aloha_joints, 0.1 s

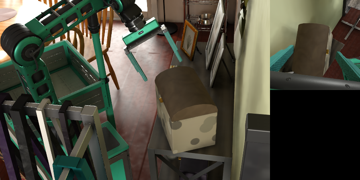R joints 46 13 144 96 79 54 -140, 491 308 319, 41 24 -88, -31 -87 -38, 128. Camera 1350 -248 1047, -70 36 -62, 52 85 -10
[0.807, 0.235, 2.511, 1.680, 1.385, 0.950, -2.448, 1.00]

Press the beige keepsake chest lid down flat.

[0.815, 0.220, 2.510, 1.659, 1.402, 0.957, -2.474, 1.00]
